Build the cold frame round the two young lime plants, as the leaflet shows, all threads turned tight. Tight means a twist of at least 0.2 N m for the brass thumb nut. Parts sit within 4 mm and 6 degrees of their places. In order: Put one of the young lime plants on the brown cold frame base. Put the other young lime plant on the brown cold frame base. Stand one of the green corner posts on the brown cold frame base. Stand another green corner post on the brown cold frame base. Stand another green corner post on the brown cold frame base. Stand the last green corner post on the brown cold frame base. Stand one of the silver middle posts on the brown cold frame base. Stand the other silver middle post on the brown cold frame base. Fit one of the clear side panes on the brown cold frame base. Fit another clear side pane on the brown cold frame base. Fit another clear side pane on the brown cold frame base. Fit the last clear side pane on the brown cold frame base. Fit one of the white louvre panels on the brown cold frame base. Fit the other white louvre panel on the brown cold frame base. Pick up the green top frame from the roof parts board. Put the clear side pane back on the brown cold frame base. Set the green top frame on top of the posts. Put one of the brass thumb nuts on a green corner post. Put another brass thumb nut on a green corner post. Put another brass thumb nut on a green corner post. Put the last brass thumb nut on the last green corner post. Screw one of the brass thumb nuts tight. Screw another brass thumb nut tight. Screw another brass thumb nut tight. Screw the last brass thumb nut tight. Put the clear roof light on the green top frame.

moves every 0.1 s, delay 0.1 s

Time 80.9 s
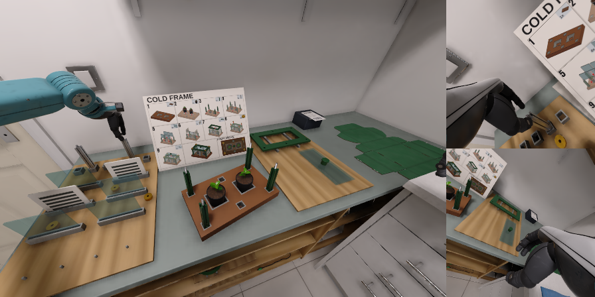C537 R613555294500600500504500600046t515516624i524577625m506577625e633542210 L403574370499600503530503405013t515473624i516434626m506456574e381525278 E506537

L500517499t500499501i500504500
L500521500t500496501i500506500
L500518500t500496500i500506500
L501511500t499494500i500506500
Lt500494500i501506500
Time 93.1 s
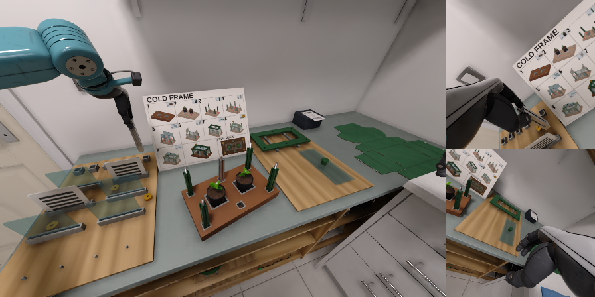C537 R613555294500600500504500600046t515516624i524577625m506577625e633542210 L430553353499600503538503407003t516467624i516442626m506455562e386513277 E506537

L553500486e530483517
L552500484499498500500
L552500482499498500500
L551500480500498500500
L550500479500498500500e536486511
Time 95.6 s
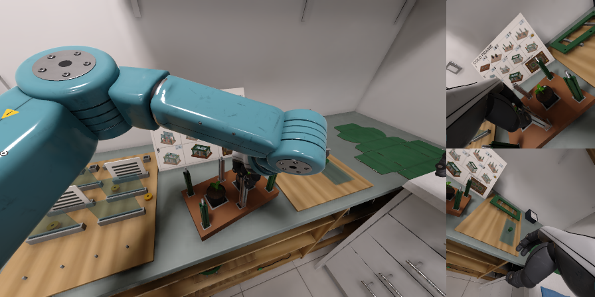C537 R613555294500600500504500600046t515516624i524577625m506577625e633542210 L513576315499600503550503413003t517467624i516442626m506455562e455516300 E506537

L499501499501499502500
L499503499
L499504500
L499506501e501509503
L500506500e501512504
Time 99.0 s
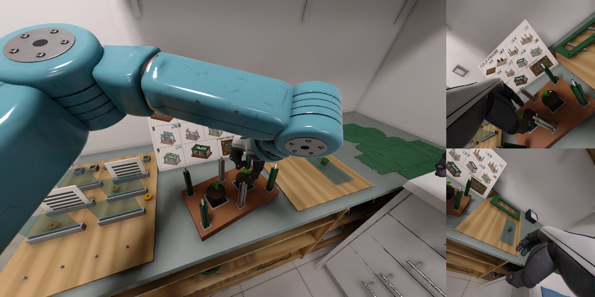C537 R613555294500600500504500600046t515516624i524577625m506577625e633542210 L512568315497600503551504414029t515482627i516421628m506456589e455511298 E506537

Li507485496m502455516
Lm503474501
hold
Lm501494500
hold
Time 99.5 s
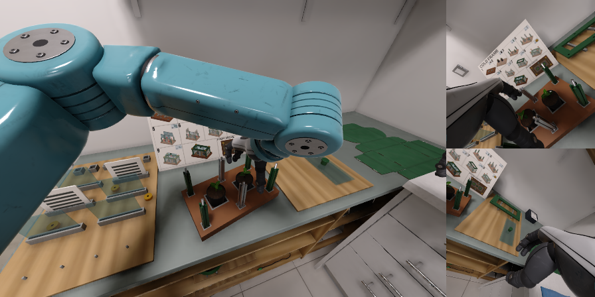C537 R613555294500600500504500600046t515516624i524577625m506577625e633542210 L512568315497600503551504414096t516511623i523399626m506396625e455511298 E506537

B500499501
B496492504
B490480511
B484466519
B480457524
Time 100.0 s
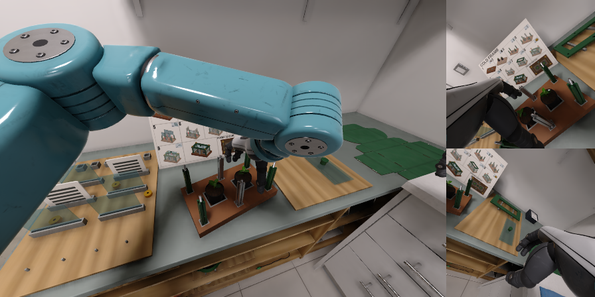C538 R613555294500600500504500600046t515516624i524577625m506577625e632542210 L512568315497600503551504414096t515512623i523398626m507393626e454511299 E506537

B479455526
B481460523
B486470517
B493485508
hold
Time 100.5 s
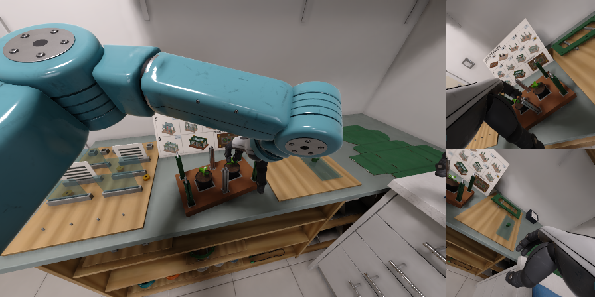C537 R613555294500600500504500600046t515516624i524577625m506577625e632542210 L512568315497600504551505414096t515512623i523398626m507393626e454511299 E506537

L498500502500500500500
L499500501
hold
hold
hold
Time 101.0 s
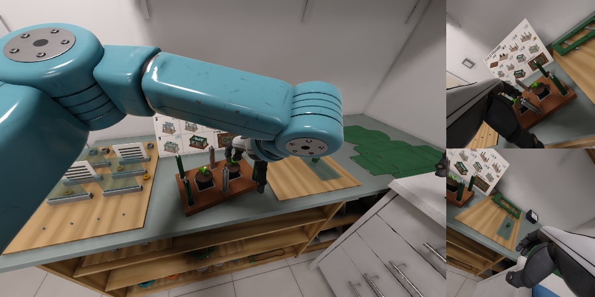C537 R613555294500600500504500600046t515516624i524577625m506577625e633542210 L512568315497600504551505414096t515512623i523398626m507393626e455511298 E506537

hold
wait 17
L493499501500502500500t500489502i500503500m500505500e492492498
L483498502501504500500t500483502i500508500m500511500e481486497
L470500504501504500500t500483501i501508499m500511500e469488499
L459503506500504500500t500488500i501505498m500511500e457495502
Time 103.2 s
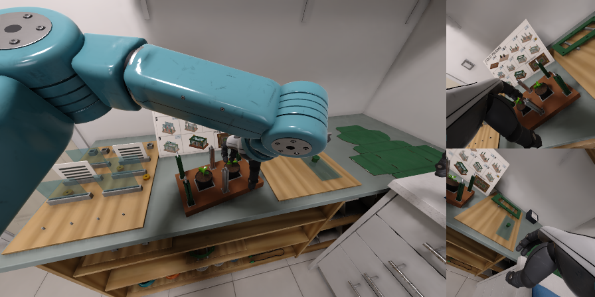C537 R613555294500600500504500600046t515516624i524577625m506577625e633542210 L507567316497600505547505412081t516499625i523405627m507401626e451508297 E506537

L452504508500504500500t499488500i500507499m500512500e449504504
L450505508500504500500t499486500i500512500m500512500e447509502
L449506508501503501500t500487500i500513500m500512500
L449506508501503501500t500490500i500512500m500512500
L449505508500504500500t500492500i500512500m500512500
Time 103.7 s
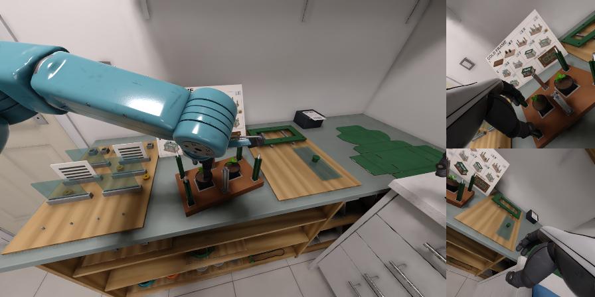C537 R613555294500600500504500600046t515516624i524577625m506577625e633542210 L485569320497600505542506409048t515481625i524419625m506418626e425509298 E506537

L449505508500505500500t500491500i500512500m500513500
L449506508501505501500t500492500i500512500m500512500e447511477
L450506507501505501500t501497499i500502500m500502499e448512472
L450505507501504500500t500499500i500501500m500502500e450517468
L449506508501504500500i500502500m500502500e451522464
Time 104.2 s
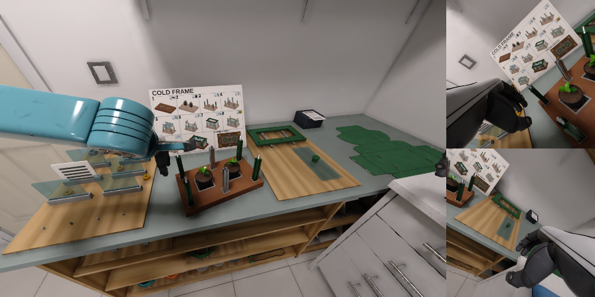C537 R613555294500600500504500600046t515516624i524577625m506577625e633542210 L455573324498600507533507406021t515470624i524435625m507434625e396516288 E506537

L449506508501504501500t501493499i499506499m500506499e455524461
L449505508501504501500t500499500i500501500m500501500e460524458
L449506508500503500500t500494498i500503499m500503499
L449506508501503500500t499502500i501500500m500500501
L452508507501504501500
